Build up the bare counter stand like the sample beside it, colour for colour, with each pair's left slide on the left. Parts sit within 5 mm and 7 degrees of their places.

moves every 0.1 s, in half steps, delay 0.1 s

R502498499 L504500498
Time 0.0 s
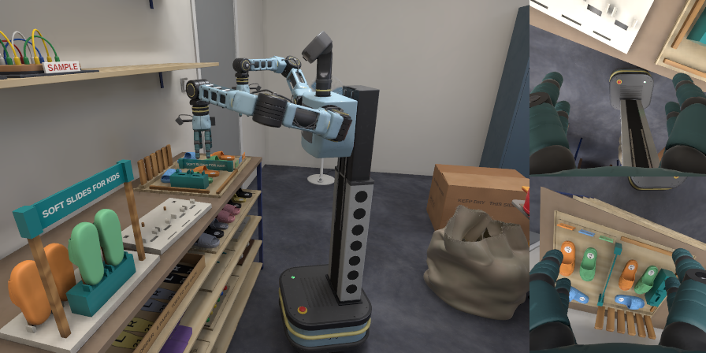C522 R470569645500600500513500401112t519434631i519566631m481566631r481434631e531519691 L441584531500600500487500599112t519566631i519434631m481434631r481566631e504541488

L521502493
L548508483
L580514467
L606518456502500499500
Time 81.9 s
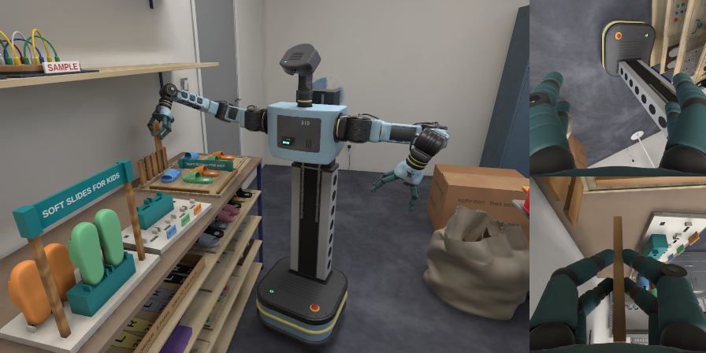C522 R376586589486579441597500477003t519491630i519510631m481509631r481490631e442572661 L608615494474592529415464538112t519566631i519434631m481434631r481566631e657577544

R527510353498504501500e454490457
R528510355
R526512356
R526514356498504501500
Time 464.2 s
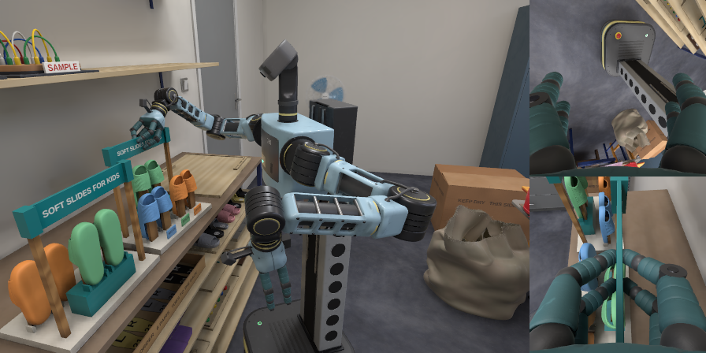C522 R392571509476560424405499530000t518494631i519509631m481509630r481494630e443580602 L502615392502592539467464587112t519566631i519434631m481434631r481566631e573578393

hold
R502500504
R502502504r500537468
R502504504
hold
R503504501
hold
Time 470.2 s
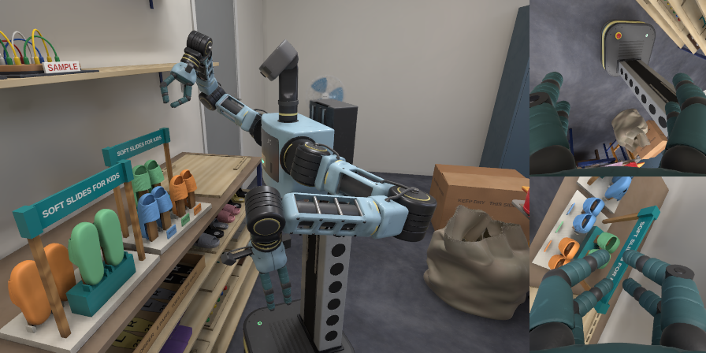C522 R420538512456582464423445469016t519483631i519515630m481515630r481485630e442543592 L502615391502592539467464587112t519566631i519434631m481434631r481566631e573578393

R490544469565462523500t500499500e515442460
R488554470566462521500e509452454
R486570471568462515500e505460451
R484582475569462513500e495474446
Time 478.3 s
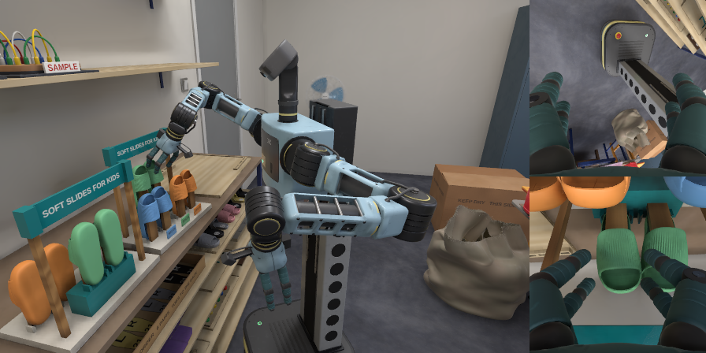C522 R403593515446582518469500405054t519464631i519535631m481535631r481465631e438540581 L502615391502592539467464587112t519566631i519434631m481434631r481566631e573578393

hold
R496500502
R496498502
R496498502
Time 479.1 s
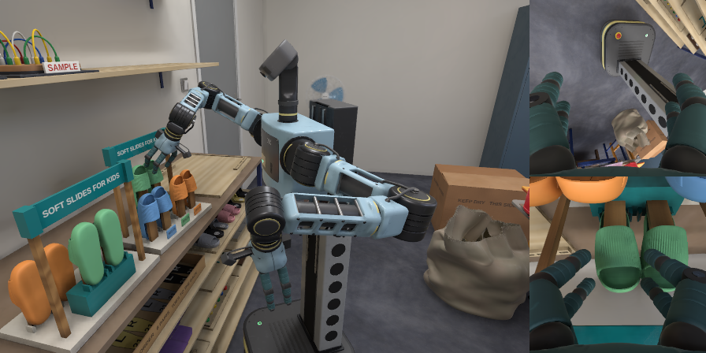C522 R401593515446582518469500405054t519464631i519535631m481535631r481465631e438541581 L502615391502592539467464587112t519566631i519434631m481434631r481566631e573578393

R496500502
hold
hold
hold
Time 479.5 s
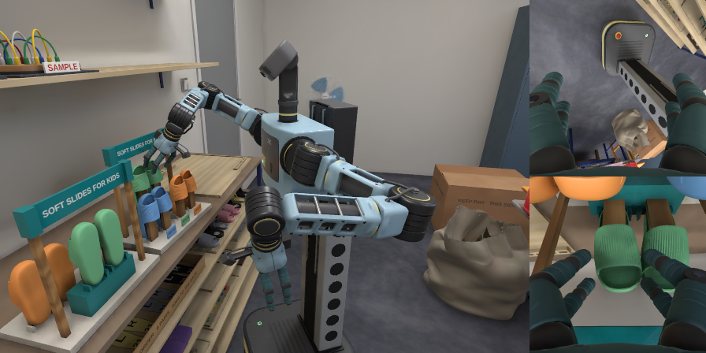C522 R401593514446582518469500405054t519464631i519535631m481535631r481465631e438541580 L502615391502592539467464587112t519566631i519434631m481434631r481566631e573578393

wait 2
R504498503
R505498502
hold
R504500500
R504500500
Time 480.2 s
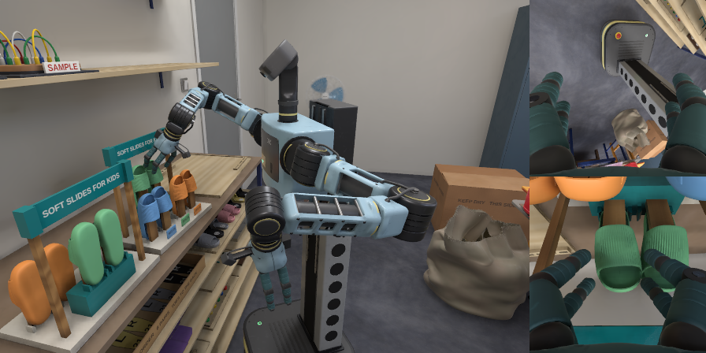C522 R401593514446582518469500405054t519464631i519535631m481535631r481465631e438541580 L502615391502592539467464587112t519566631i519434631m481434631r481566631e573578393

hold
R505500502
hold
hold
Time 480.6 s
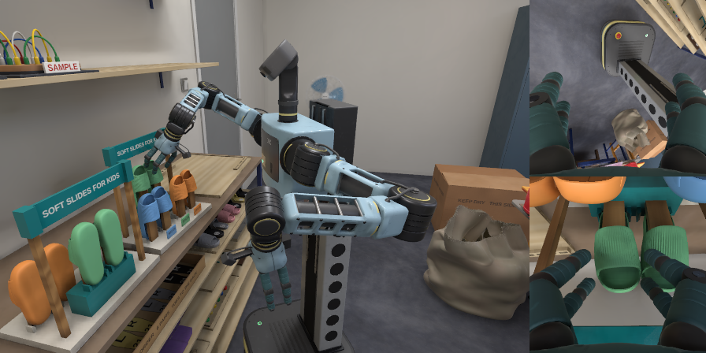C522 R402593514446582518469500405054t519464631i519535631m481535631r481465631e438540580 L502615391502592539467464587112t519566631i519434631m481434631r481566631e573578393

R505498502
R507498501
R511498499
R515500499
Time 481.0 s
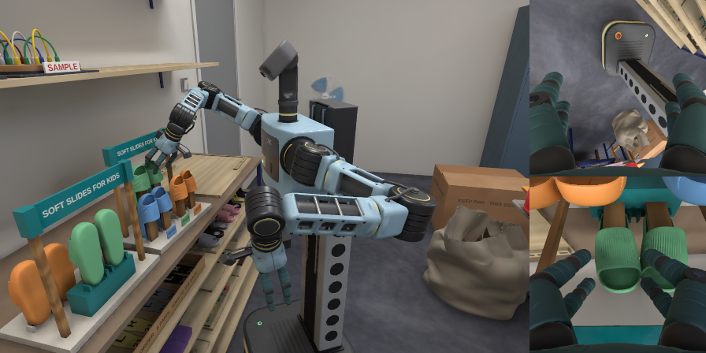C522 R402593514446582518469500405054t519464631i519535631m481535631r481465631e438540580 L502615391502592539467464587112t519566631i519434631m481434631r481566631e573578393

R518500495
R520496482e500486479
R519492469
R519488455
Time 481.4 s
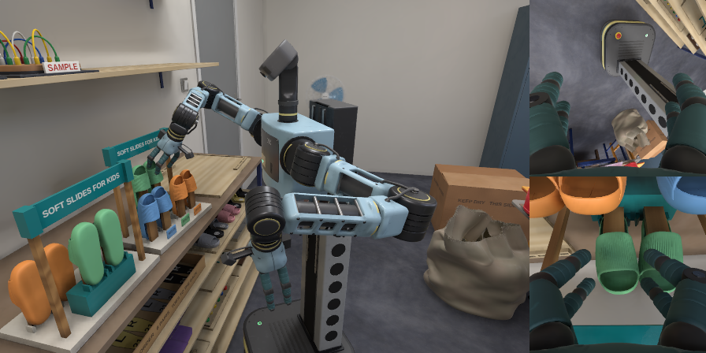C522 R405593513445582518469500405054t519464631i519535631m481535631r481465631e438540579 L502615391502592539467464587112t519566631i519434631m481434631r481566631e573578393

R519488451
R515492465
hold
hold
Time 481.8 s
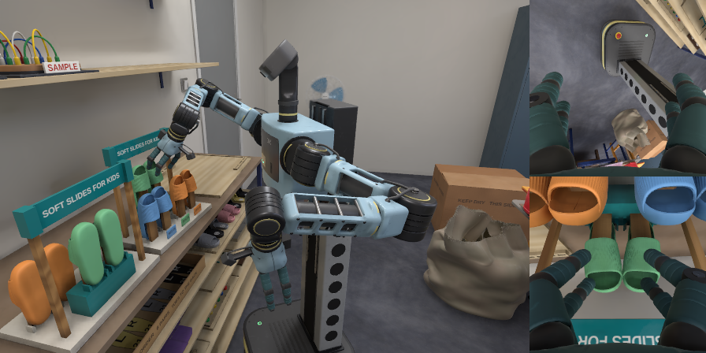C522 R407591505446582519468501405054t519464631i519535631m481535631r481465631e437537571 L502615391502592539467464587112t519566631i519434631m481434631r481566631e573577393

hold
hold
hold
R522494495
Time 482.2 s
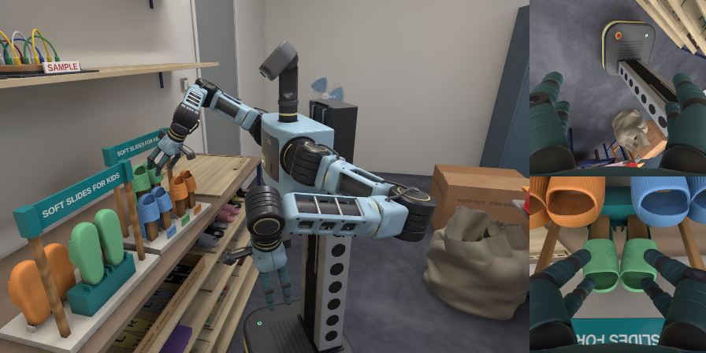C522 R408591504446582518469500405054t519464631i519535631m481535631r481465631e437537570 L502615391502592539467464587112t519566631i519434631m481434631r481566631e573578393

R546490488
R571486479
R587484475
R592482472
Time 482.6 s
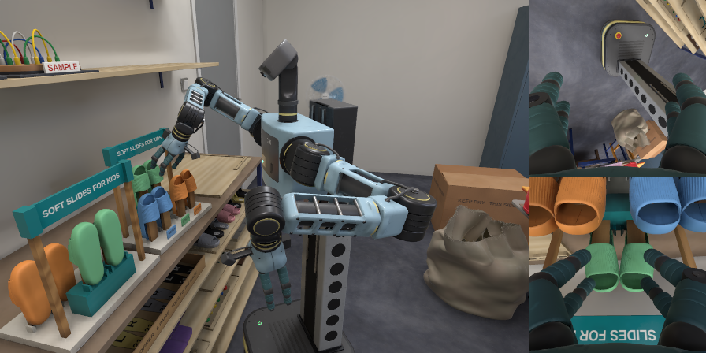C522 R415589502445582518469500405054t519464631i519535631m481535631r481465631e438535567 L502615391502592539467464587112t519566631i519434631m481434631r481566631e573578393

R594482471e516470455
R582484475e524462457
R569486480e530458463
R546490488e524468478
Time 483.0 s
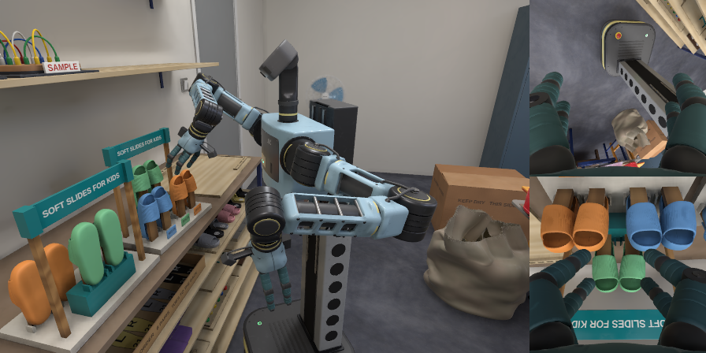C522 R430587497445582518469500405054t519464631i519535631m481535631r481465631e442529560 L502615391502592539467464587112t519566631i519434631m481434631r481566631e573578393

hold
hold
R502500504
hold
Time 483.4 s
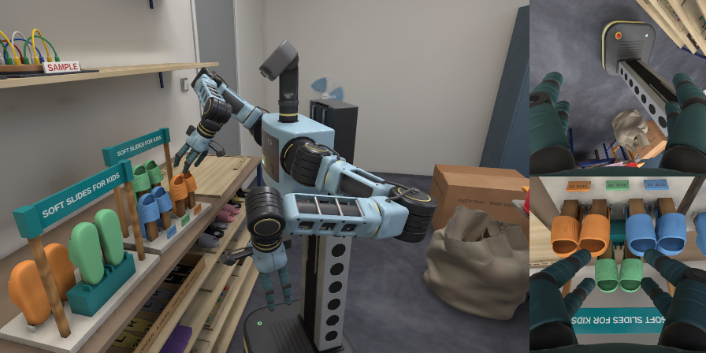C522 R434586496445582518469500405054t519464631i519535631m481535631r481465631e443527558 L502615391502592539467464587112t519566631i519434631m481434631r481566631e573578393

hold
hold
hold
hold
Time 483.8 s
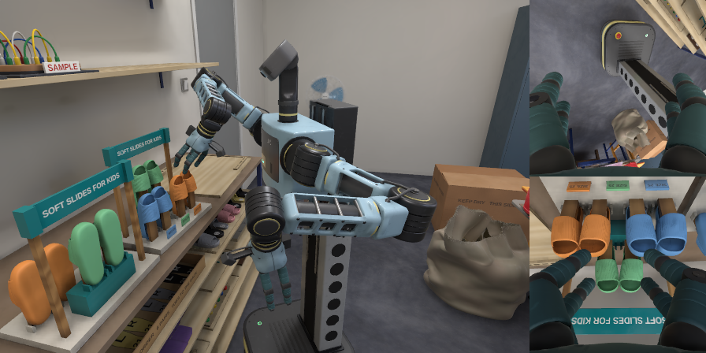C522 R434586496445582518469500405054t519464631i519535631m481535631r481465631e443527558 L502615391502592539467464587112t519566631i519434631m481434631r481566631e573578393

hold
hold
hold
hold
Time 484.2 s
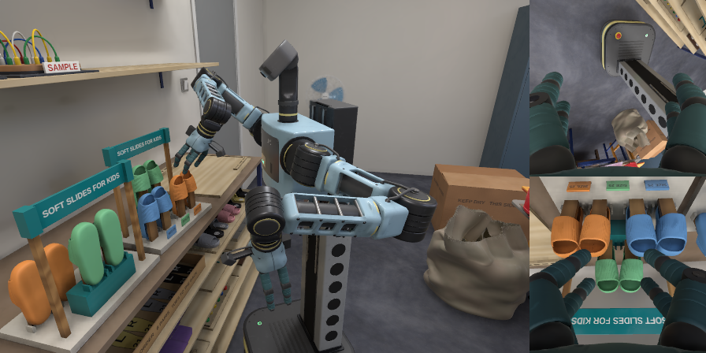C522 R434586496446582518469500405054t519464631i519535631m481535631r481465631e443527558 L502615391502592539467464587112t519566631i519434631m481434631r481566631e573578393

done
